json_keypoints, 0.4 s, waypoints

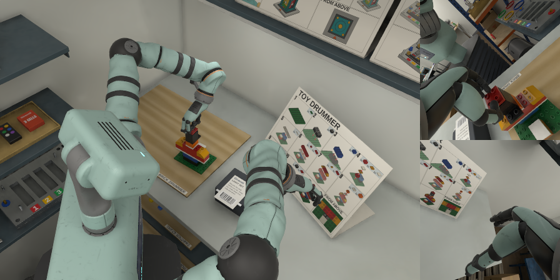R 461 86 326, 0 0 -100, 100 0 0, 81, tips 13 -10 103, 18 89 104, 3 90 105. L 231 503 174, 0 0 -100, 66 75 0, 10, tips 14 -22 90, 15 -54 91, 5 -36 62. Base. Camera 194 -455 1140, 7 68 -73, 100 -9 1
{"right": {"points": [461.3, 86.1, 446.0, 410.6, 85.8, 326.1, 511.2, 85.9, 325.8], "thumb": [12.6, -10.3, 103.3], "index": [17.8, 89.0, 104.3], "middle": [3.4, 89.6, 105.3]}, "left": {"points": [231.0, 503.1, 293.5, 240.7, 513.9, 173.4, 220.7, 491.2, 173.6], "thumb": [14.1, -22.4, 89.9], "index": [14.7, -54.1, 90.5], "middle": [5.3, -36.4, 62.1]}, "base": [0.0, 0.0, 0.000]}

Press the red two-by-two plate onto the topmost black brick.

{"right": {"points": [461.6, 86.2, 445.6, 411.0, 86.1, 325.6, 511.6, 86.2, 325.5]}, "left": {"points": [230.9, 503.0, 285.5, 237.4, 510.0, 165.5, 224.0, 495.1, 165.5], "thumb": [15.0, -27.9, 88.3], "index": [16.1, -47.6, 89.3], "middle": [5.3, -36.5, 57.4]}}
